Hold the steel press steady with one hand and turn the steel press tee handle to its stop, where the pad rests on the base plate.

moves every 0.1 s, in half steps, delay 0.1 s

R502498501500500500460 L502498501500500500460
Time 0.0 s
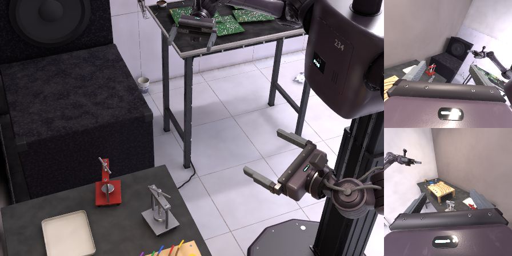C540 R498702596477507403403498522110e589714674 L539688466428507569565472571110e651716449

R501504494503502499460 L498506504500498500460
R499512484506504496460 L494520508498496499460
R497526467513506493500 L487542516496494500500
R492540449520508488460 L478564525494490499460
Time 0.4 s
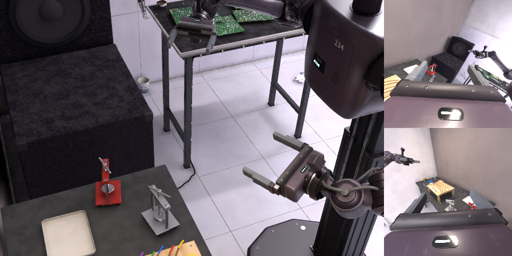C540 R497704593476511404403499524101e589714674 L538691467427508567563473572094e651717450

R488548436526512484460 L471582530492488498460
R486552430528514485460 L469588534490488497473
R487552428529514483460 L471590535490486497500
R490550427529512483460 L474590534492486498500
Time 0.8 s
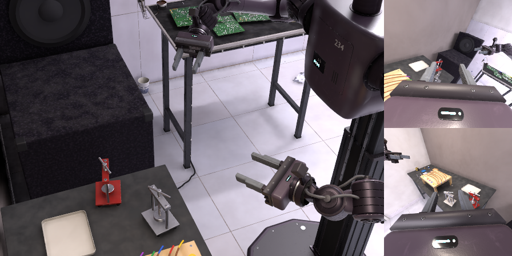C540 R494715579470532410406504533044e582711676 L531709474421513560557477579050e654722456

R492542440523512485463 L481576529492488498500
R495530457516510490500 L487556520495490497500e503520526
R498522465513506493500 L492542516496492498500
R497520470513506493500 L493540514496494498500
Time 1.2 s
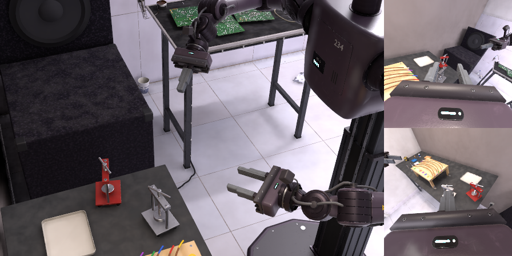C540 R492723566468549419409508541000e566701678 L526725480417517553549480585046e656727462

R496520473513506493500e446472488 L491540513496494500500
R494520472513506493500 L490540515496494500500
R496520469513506493500 L492538516496494498500
R498520468513506493500 L492540516496494498500
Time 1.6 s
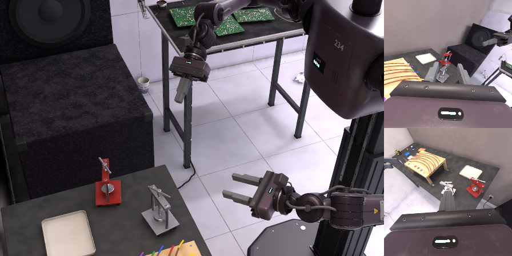C540 R490728560467558425411509546000e554695676 L524734483415519548545482587046e656730466

R498520468513506493500 L492542516496494500500
R497526458516508490500 L488554519494492499500
R493538443523510485500 L484574528492488498500
R491544428529512483500 L479588532492486498500e491530549
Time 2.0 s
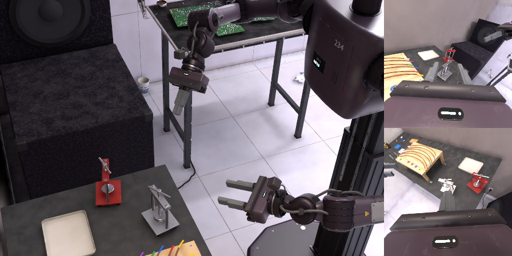C540 R489734551468568434415510552000e544706664 L521745487412522543540485590046e656733470

R491544424531512484500e412502377 L477592533492486498500e486532554
R492544427528512485500e418468387 L475590532492486498500e482530549
R493544434528514485500e428452390 L474588534490486497500e476528548
R494548436529514483500e440444384 L469586534490486497500e469524543
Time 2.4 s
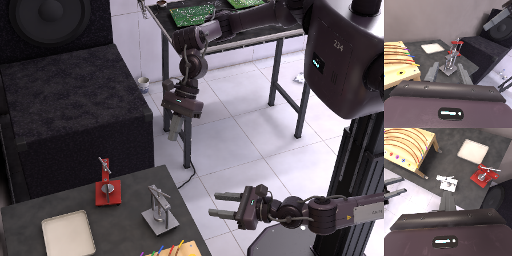C540 R486745535473584454421509561000e525708638 L515766494409525532530490595046e654739481

R494550436529512483500e453440380 L465584534493486496500e461518519
R496556442528512485500e469446379 L456580529493486496500e449514494
R496558451526512484500e485454383 L448570523490486497500e435512487
R498554465522512487500e498464398 L448552518492488498500e433508491
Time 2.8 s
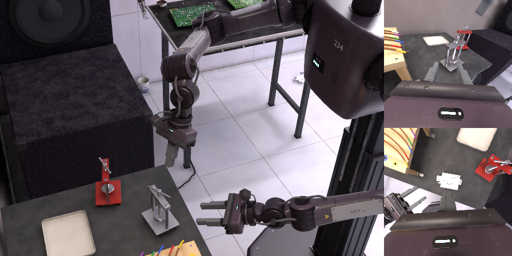C540 R485757521481595476429504570000e515696612 L506784501407529520520496598046e646743485

R499546484518508491500e505476424 L455532513494492499500e440506494
R502532496512506495500e507484452 L469518509496494498500e455504495
R504516502e504488475 L482506504498496499500e472500493
R504504502501500498500 L495500502e483500494
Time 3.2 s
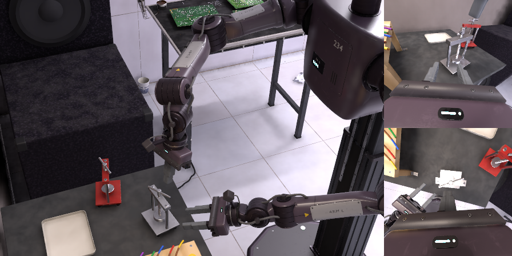C540 R484766517486598488433500574000e515690595 L497791504406531514514500599046e634745484

L500498500
R502500501500500500500
hold
hold
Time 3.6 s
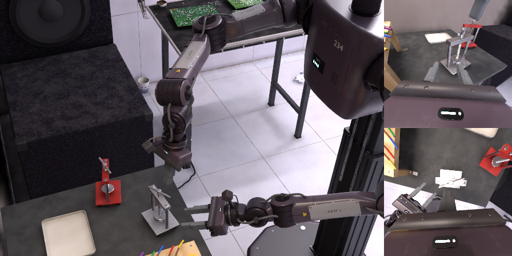C540 R484767517487598488433500574000e515689594 L496791503406531513514500599046e633744483

R503498504
hold
L503496504
hold
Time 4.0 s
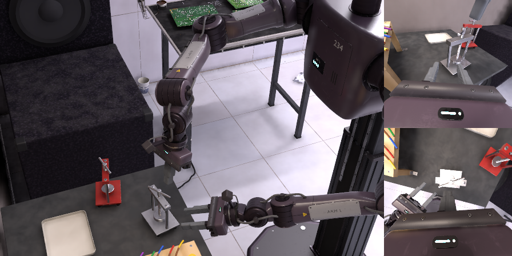C540 R484767517487598488433500574000e515689595 L496791503406531513514500599046e633744483

hold
L499500502
R503500504 L489502504e479498494
R502502505e498492499 L476506508e462496487
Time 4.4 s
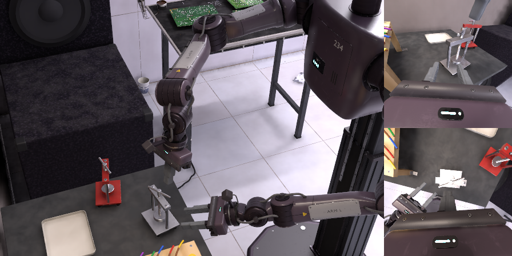C540 R484767517487598488433500574000e515689595 L496791504406531513514500599046e633744483

R502506505e498490499 L458510508e441496488
R502510505e499494497 L447514511e431496499
R503510504 L450512510e436496503
R503506504 L462510508e447494502
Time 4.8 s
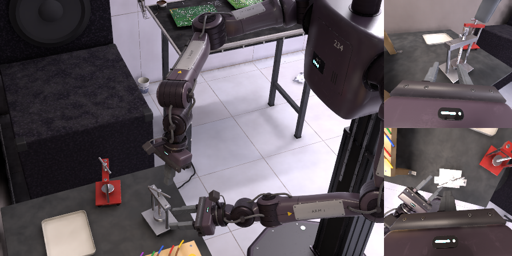C540 R484769518487598488433500574000e515688595 L486794506406530514514500599046e622744481

L478506504e463494502
R504500502 L489502504
hold
hold
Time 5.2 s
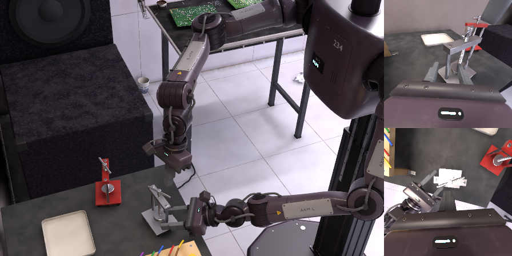C540 R484770518487598488433500574000e515688595 L481796506406531513514500599046e615743482

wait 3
R504498502
R504496504
hold
hold
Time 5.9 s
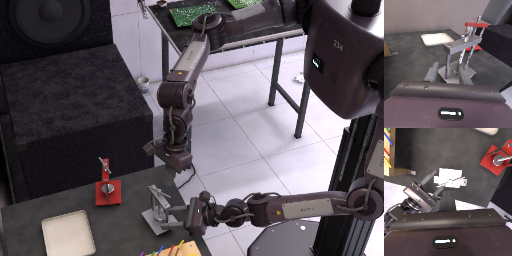C540 R485770518487598488433500574000e515688596 L481796506406531513514500599046e615743482

hold
R502504501 L502498501500500500460
R503510499 L502498501500500500460
R503520499500502500500 L502498501500500500460
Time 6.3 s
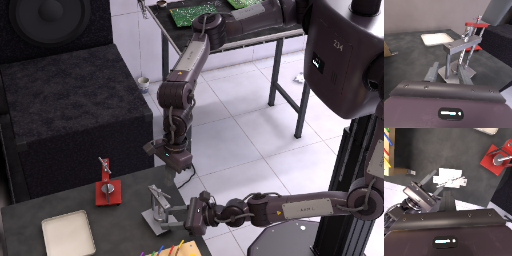C540 R484771518487598488433500574000e515688596 L481796506406531513514500599046e615743482

R502524501
R502524501 L502498501500500500460
R502518501
R504510502
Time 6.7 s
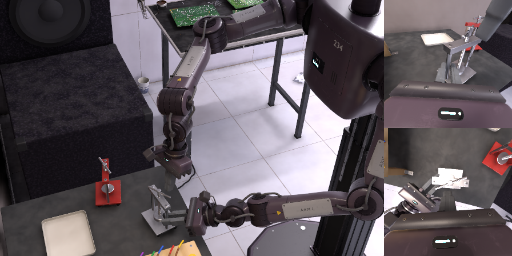C540 R484776518487599489434500575000e515691595 L481796506406531513514500599010e615743482

R503504504
hold
hold
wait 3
R504498493
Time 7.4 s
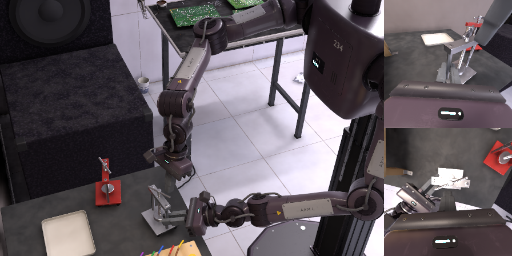C540 R485777518487598488434500575000e516691594 L481796506406531513514500599010e615743482

R505498482500498500500
R504498471
R497498462
R479498462
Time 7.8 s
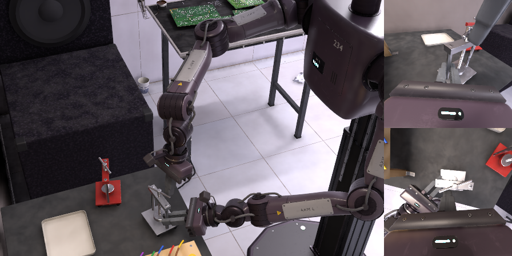C540 R485777514487599489433500574000e517691590 L481796506406531513514500599010e615743482

R460498468 L501498503500500500500
R450496488
R447496511
R459498537
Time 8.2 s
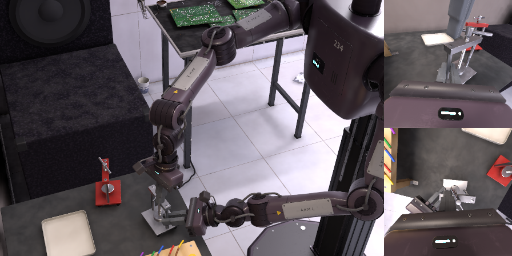C540 R477777508488599489433500574000e521690578 L481796506406531513514500599010e615743482

R476498553
R498500562
R523500556
R544500542
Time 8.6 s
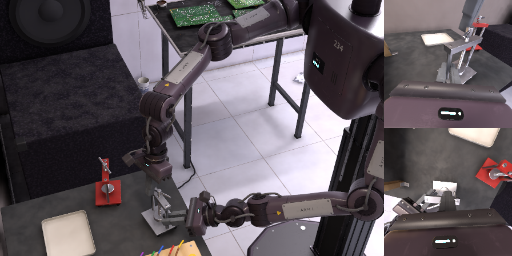C540 R471777517487598488433500574000e518689586 L481796506406531513514500599010e615743482

R556500522
R558500491
R549498469
R532498451
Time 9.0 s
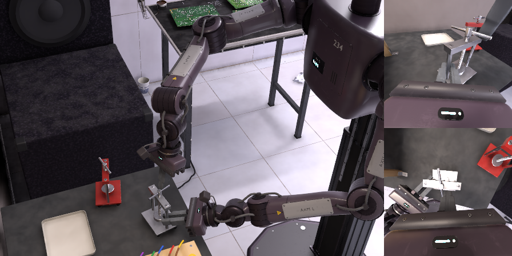C540 R481777521487598488433500575000e515691596 L481796506406531513514500599010e615743482

R508498444
R482498451
R463498463
R449498485
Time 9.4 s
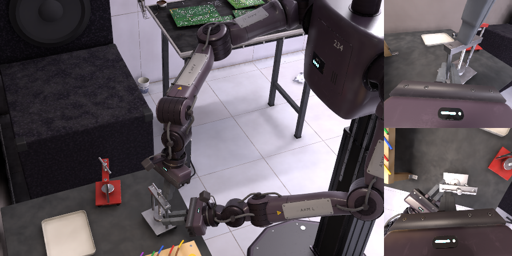C540 R484777511487599489433500574000e519691584 L481796506406531513514500599010e615743482

R445496510
R457496536
R474498552
R496500561
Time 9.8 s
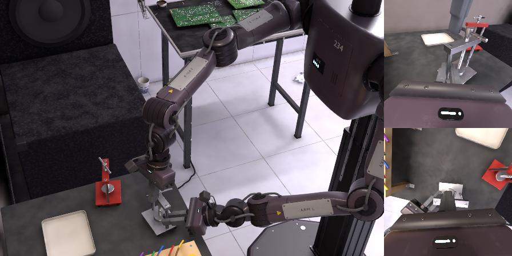C540 R473777509488599489433500574000e521689578 L481796506406531513514500599010e615743482

R522500558
R543500544
R555500524
R557498493 L502498501
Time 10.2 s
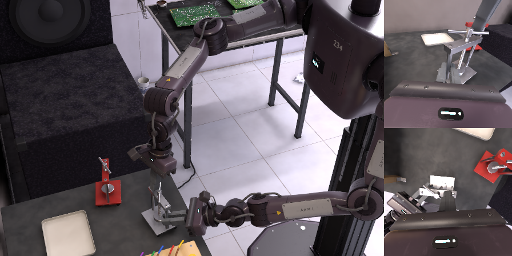C540 R475777521487598488433500574000e515691594 L481796506406531513514500599010e615743482

R551498470
R533500452
R510500445
R483498449
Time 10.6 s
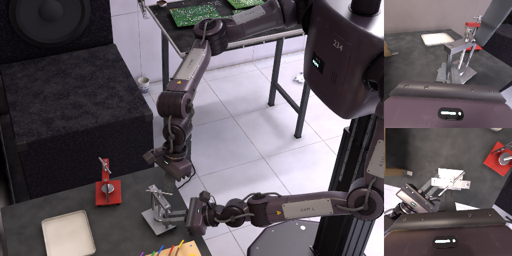C540 R484778516487598488433500574000e516692592 L481796506406531513514500599010e615743482

R464496461 L501498503
R450496484
R446496509
R456498534
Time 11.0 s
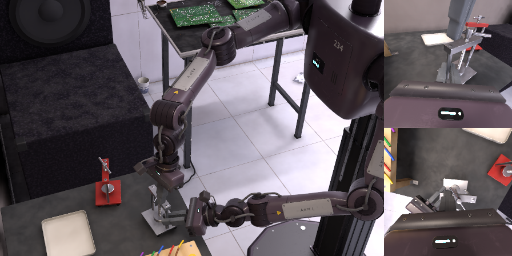C540 R478778508488599489433500574000e521690578 L481796506406531513514500599010e615743482

R472498551
R493498562
R519500559
R543500544 L502498501
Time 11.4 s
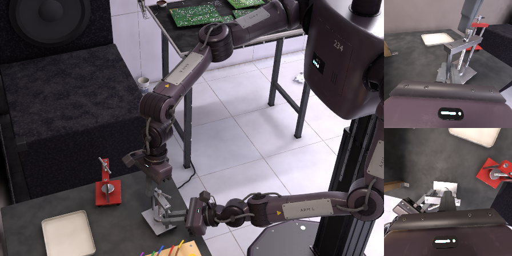C540 R471777516487598488433500574000e518690585 L481796506406531513514500599010e615743482

R555500524
R558500496
R552500473
R534500455
